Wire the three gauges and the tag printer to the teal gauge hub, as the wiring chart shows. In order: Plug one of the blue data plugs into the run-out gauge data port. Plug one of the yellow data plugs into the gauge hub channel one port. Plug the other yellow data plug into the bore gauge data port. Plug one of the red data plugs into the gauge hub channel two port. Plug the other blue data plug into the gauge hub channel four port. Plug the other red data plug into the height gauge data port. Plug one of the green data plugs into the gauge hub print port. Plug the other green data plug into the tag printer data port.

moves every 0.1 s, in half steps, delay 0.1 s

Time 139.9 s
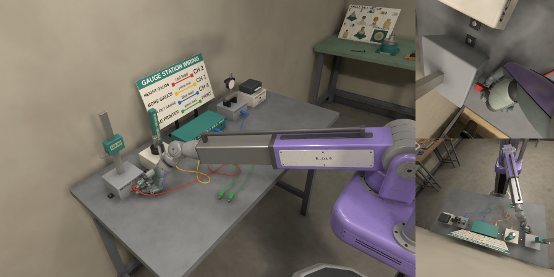C536 R417708453413513452502597524002t516553616i519573624m502566625r492525575l481528573e484669459

R486494514
hold
Rt505504498
Rt508506496
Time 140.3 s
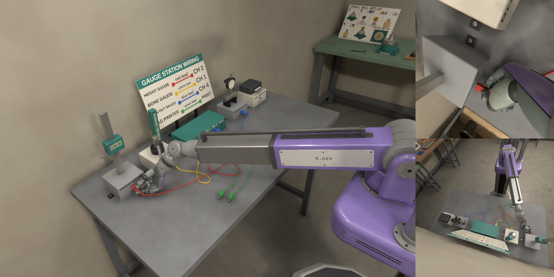C536 R416708454414514452502597523002t515553616i519573624m502567625r492525575l481528573e484669459

Rt510510493
Rt510515489
R489494511t507521485
R488492510t505525482
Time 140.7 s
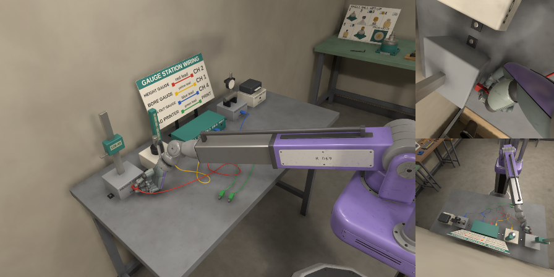C536 R416708454413513452502597524002t521550617i520570623m503562624r492525575l481528573e483669460

R488490508
R489490511
R491490512
R492494514
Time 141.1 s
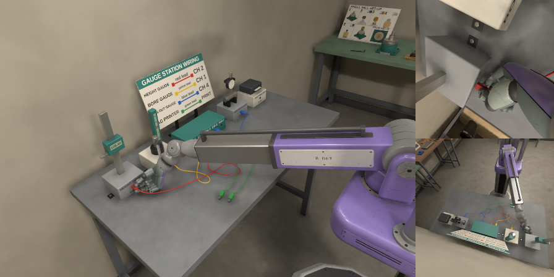C536 R416707454414514452502597524001t521552616i520572624m502564624r492525575l481528573e483669460

hold
hold
R489496511
hold
hold
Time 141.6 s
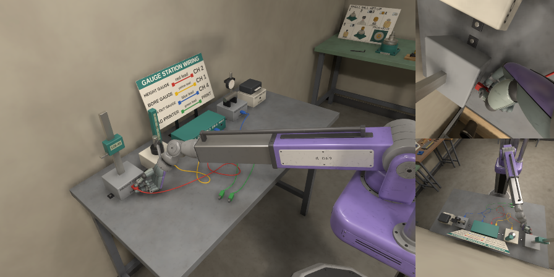C536 R416707454414514452502597524001t521553616i520573624m502564624r492525575l481528573e483669460

R495496507
R501496503
R504498500
R508498496
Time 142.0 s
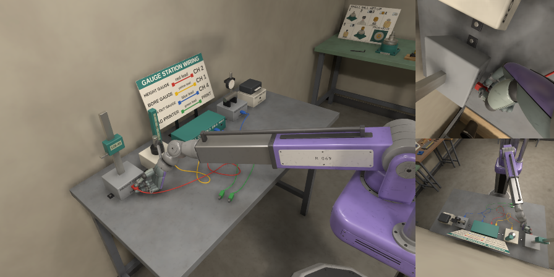C536 R416707454413513452502597524001t522553616i520573624m503564624r492525575l481528573e484669459

hold
Rt500523483
Rt498523483m501490497
Rt497523482
Rt487503498i500503500m500506500
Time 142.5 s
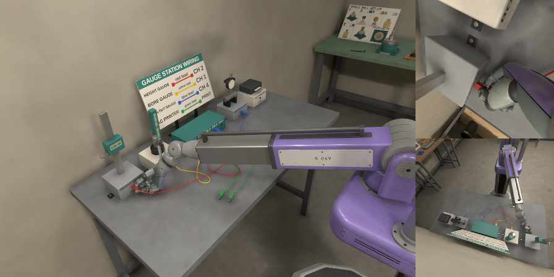C536 R416708453413513452501597525001t522553616i521573624m504564624r492525575l481528573e485669459

Rt479485505i500510500m500511499
Rt476477506i500513499
Rt487473506i500510499m501509497
Rt507495503i500501500m500510499
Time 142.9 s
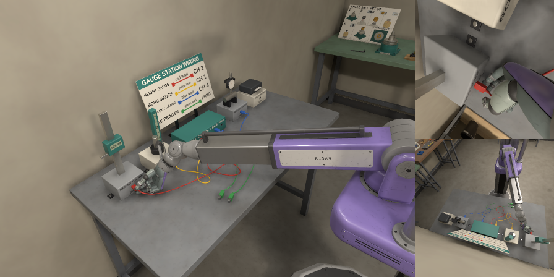C536 R417707453413513452501597524027t501536621i521584623m504573623r492525575l481528573e485669458

Rt516508500i500494500m500515499
Rt515513498m500519501
Rt508509498i500496500m499521501
Ri500497500
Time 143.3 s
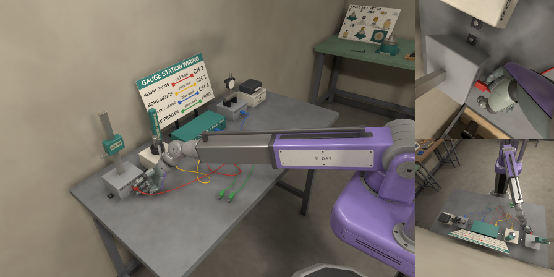C536 R417707453413513453501597524026t515540622i521581623m504581624r492525575l481528573e485668458

Ri500495500m498515500
Ri500494500m497507499
Ri500494500m498505499
Rm498505499
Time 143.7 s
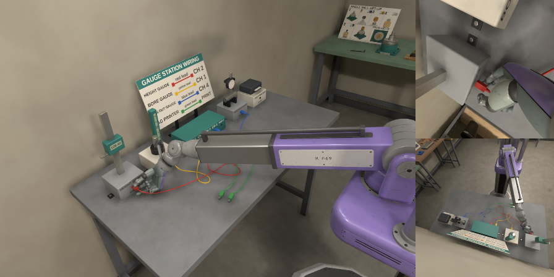C536 R416707453413513453501597525024t516543621i521578623m503586625r492525575l481528573e484668458

R507504503i501496500
R526500512i501497500
R544490521502500501500i501499500
R554460516507502503500i501500500
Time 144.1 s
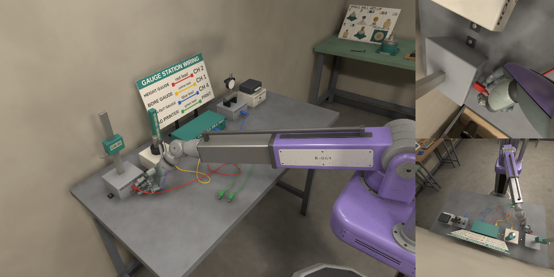C536 R419706454413513452501597525024t516543621i522577624m502585625r492525575l481528573e486668459

R553430501515504506500i500502500m499504499
R542424473532496506500i499503500m499501500
R530434454548486503500t499499500
R521454444556478500500
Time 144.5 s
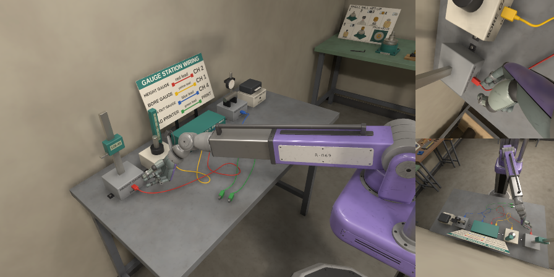C536 R428695453413519454499591541027t516543621i521579624m501592624r492525575l481528573e497658454

R519468439556476498500
R517482432556476498500
R517488427556476498500i500501499
R517494421554474499500
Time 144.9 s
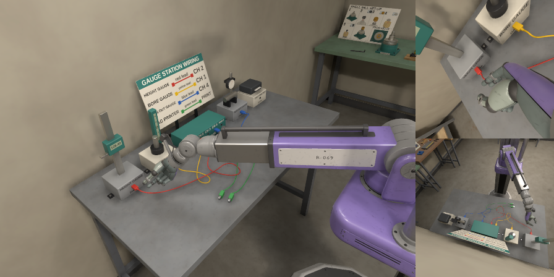C536 R432690439422540452490568573029t516542621i521579624m501592624r492525575l481528573e500650438

R517498421552472498500
R518504417554470499500
R518508417554470499500
R516510416552468498500
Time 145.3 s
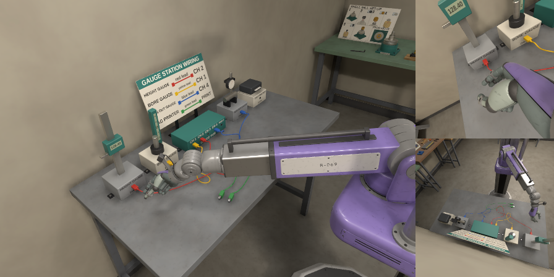C536 R436691423432559457474536590029t516542621i521580623m501592624r492525575l481528573e504650419

R516512416551468500500
R518516419551468500500
R519518422551468500500
R517518427551466500500
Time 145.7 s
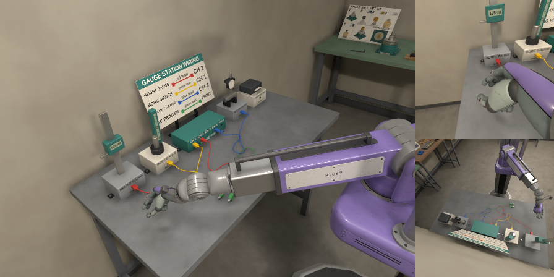C536 R439695406441574467453502588029t516542621i521580623m501592624r492525575l481528573e509654402

R516520429549466501500
R515522433549466501500
R514524439549466501500
R513526447542470501500
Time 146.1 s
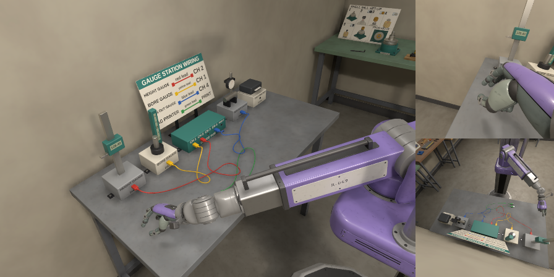C536 R442700392447583483434472570029t516542621i521580623m501592625r492525575l481528573e513660389

R513528454534474500500
R509530465522482498500
R506528479512490496500
R504518489505494498500
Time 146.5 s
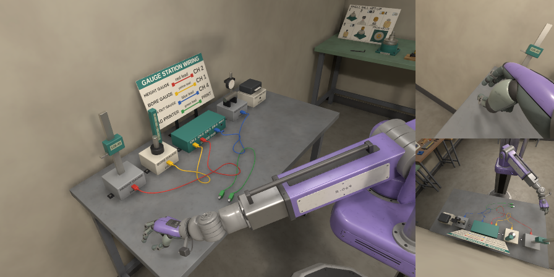C536 R444706384450586493424459551029t516542621i521580623m501592625r492525575l481528573e516667381

hold
hold
hold
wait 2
R501498503
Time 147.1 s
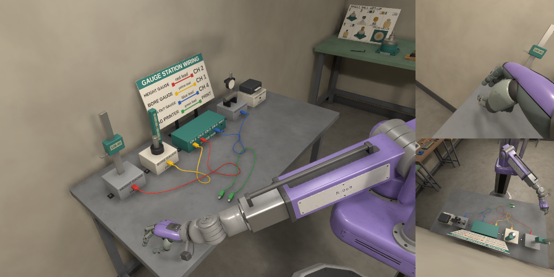C536 R445708383450587493423459549029t516542621i521580623m501592624r492525575l481528573e516669381

hold
R501498503
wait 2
B500498500
B500491500
B500482500
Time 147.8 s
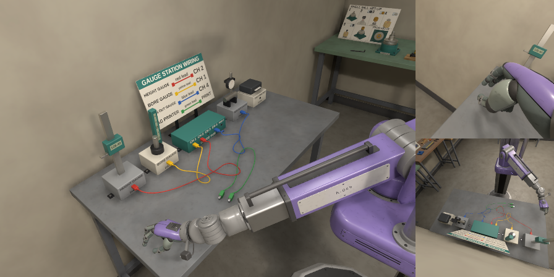C536 R445708383450587494423459549029t516542621i521580623m501592624r492525575l481528573e516669381

B499471500
B499462500
B499454500
B499447500
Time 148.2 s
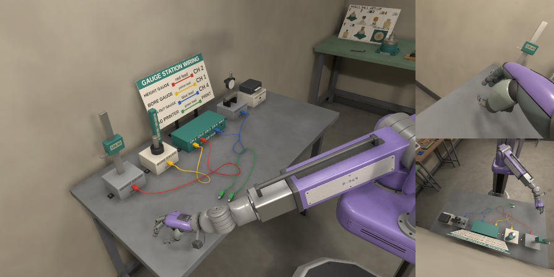C536 R454708393450587493423459549029t516542621i521580623m501592625r492525575l481528573e524669389

B499440500
B499435500
B499432500
B498429500
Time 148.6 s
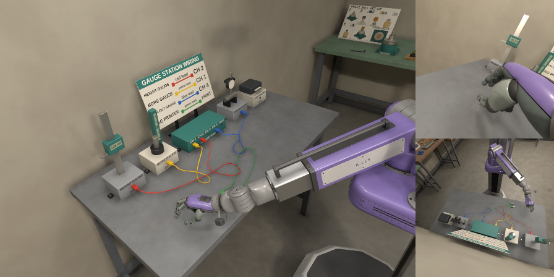C536 R471708412450586493423459549029t516542621i521580623m501592624r492525575l481528573e540669407

B498428500
B498428500
B499430500
B499433500
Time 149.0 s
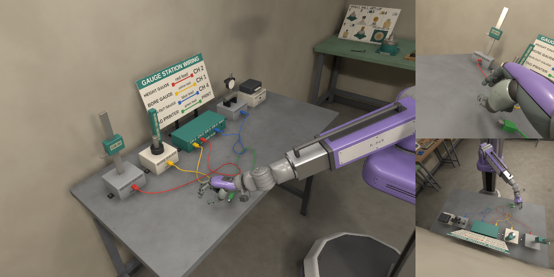C536 R491708434450586493423459549029t516542621i521580623m501592624r492525575l481528573e560669429

B499438500
B499445500
B499453500
B499461501
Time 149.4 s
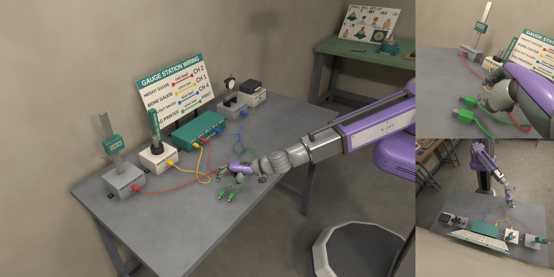C536 R507707453450586493423459549029t516542621i521580623m501592624r492525575l481528573e577669449

B499469501
B500479500
B500489499
hold
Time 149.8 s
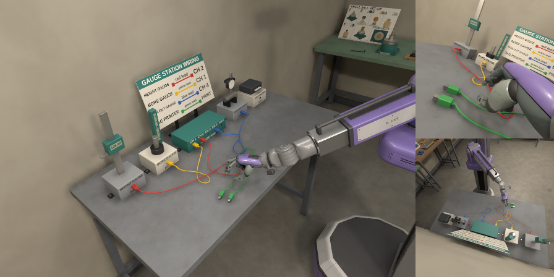C536 R515707461450586493423459549029t516542621i521580623m501592624r492525575l481528573e586669459

hold
hold
hold
R502494501
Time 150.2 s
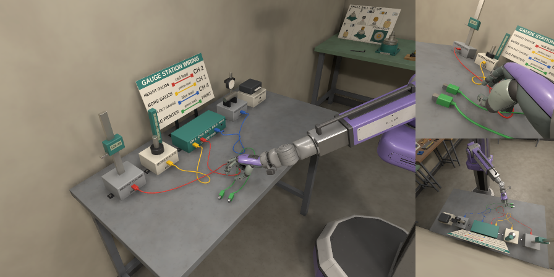C536 R515708461450587493423459549029t516542621i521580623m501592624r492525575l481528573e587669459

R505484491
R508474479
R513472460
R518482447
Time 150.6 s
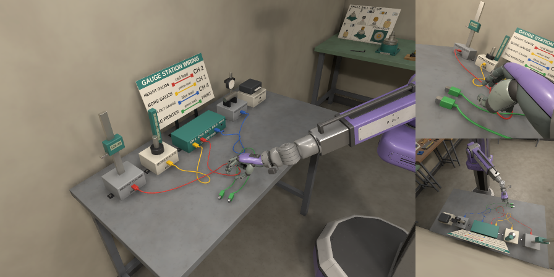C536 R516704458450586493423459549029t516542621i521580623m501592624r492525575l481528573e587667458

R518508447
R514530458498498499500
R508536473
R504528484
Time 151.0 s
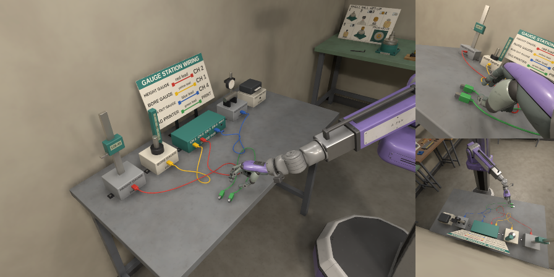C536 R519707448451587493422460548029t516542621i521580623m501592625r492525575l481528573e590668449

R502514494
hold
hold
Rt503513494i500504501m502508498
Rt503514493i500503501m503503498
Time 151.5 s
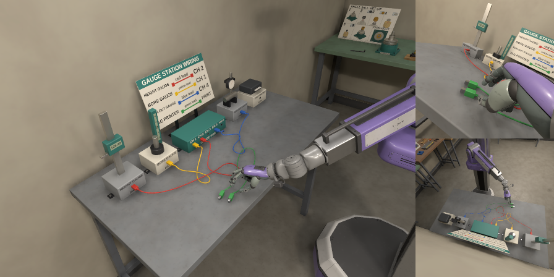C536 R519710447451587492422460548029t516542621i521580623m501592624r492525575l481528573e590671448

Ri500505500m503500499
Ri500507499m502496500
Ri500506499
hold
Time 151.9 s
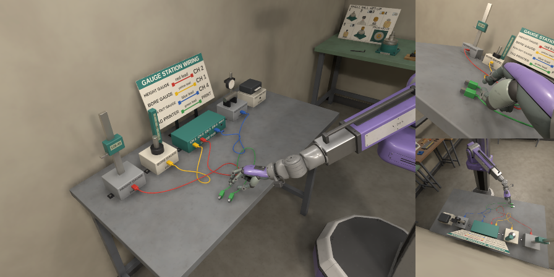C536 R519710447451587492422460548020t519555614i521588623m504593623r492525575l481528573e590671448

hold
hold
hold
R491510490
R482524480499502502500
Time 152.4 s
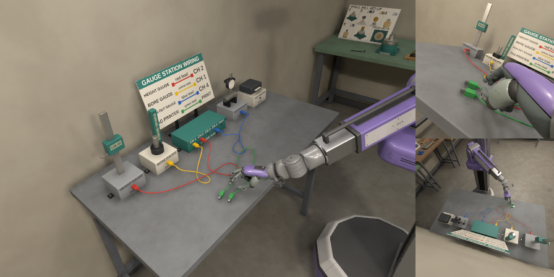C536 R519710447451587492422460548021t519556614i521590622m504593623r492525575l481528573e590671448

R481534482
R491536490
R499532497
R503522499
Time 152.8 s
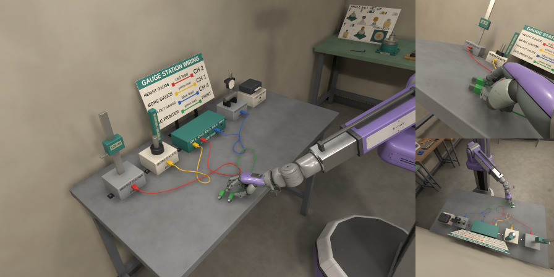C536 R516717444450586493423459549021t519556614i521590622m504593623r492525575l481528573e586677445

R502510501
hold
hold
hold
Ri500485501m500486500
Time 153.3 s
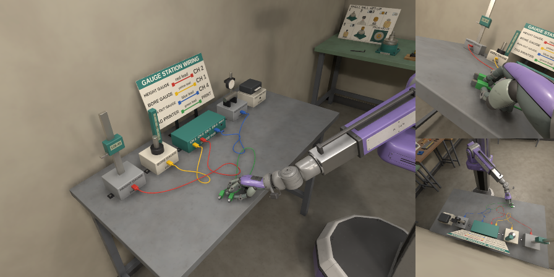C536 R516720443450586493423459549021t519556614i521590622m504593623r492525575l481528573e586679444

Ri500483501m499484501
Ri500485500m499485501
Rt500502499i499482499m500485500
Rt500504497i499479498m500484498
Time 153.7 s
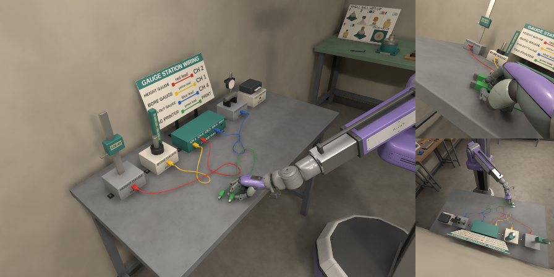C536 R516719444450586493423459549011t518554615i522580623m504579624r492525575l481528573e586679444

Rt501507495i499479497m500484497
Rt502511492i499479496
Rt503515489i499479496
Rt504520487i499479496
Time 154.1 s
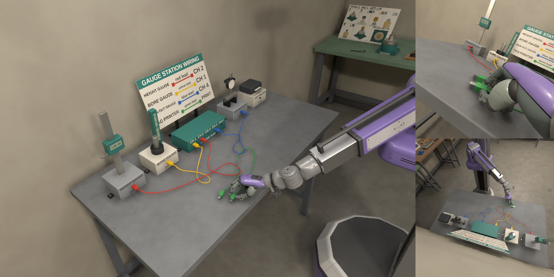C536 R516719444449586493423459549008t518551616i521574623m504572624r492525575l481528573e586679444

hold
hold
Rt501506497i500497499
R502502501t502510495i500495499
R501482503497500501500t503514493i499492499
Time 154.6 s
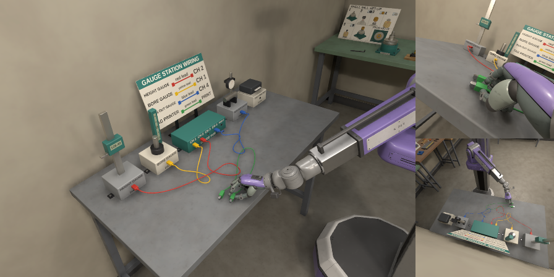C536 R516719444449586493423458549008t518551616i521576623m504572624r492525575l481528573e586679444

R504454508499502504500t504517490i499487499
R513422522493508508500t503520487i499485499
R522404538484514509500t502522484i500485499
R531402554470522506500
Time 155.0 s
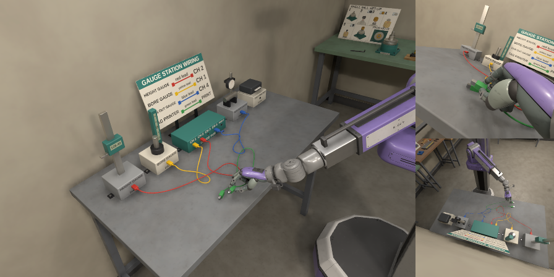C536 R517708446446584492426458553005t520553616i520578623m503569624r492525575l481528573e588673446

R534406568461530502500
R535416577455534500500
R534426581452536497500
R532436587453536495500
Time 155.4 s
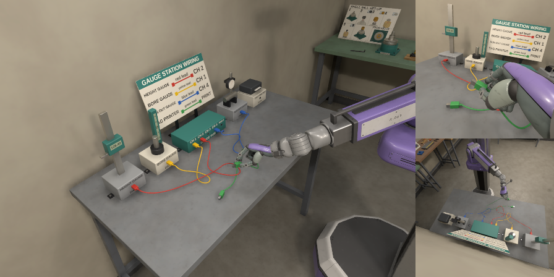C536 R524689460442579481440475576005t520554616i520578623m503569624r492525575l481528573e595656455

R532444591453536495500
R530454597451536494500
R527464598451534494500
R522474600451532494500
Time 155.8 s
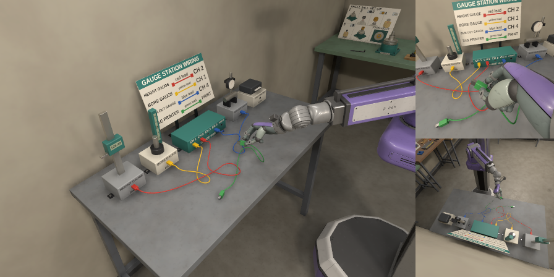C536 R529678478439573469462508592005t520554616i520579623m503569624r492525575l481528573e598642470

R521482604451532494500
R516494604451532494500
R512506605450532492500
R506516603450530492500
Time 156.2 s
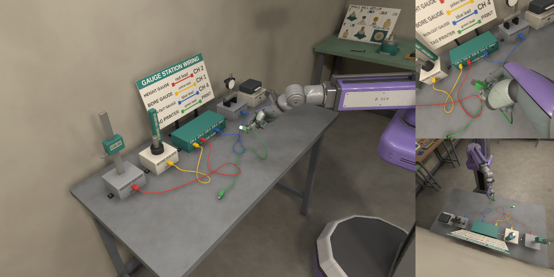C536 R533676499433562459484542589005t520554616i520579623m503569624r492525575l481528573e599635489

R503524599449528494500
R499534598447526493500
R494540596445524494500
R490548590445522494500
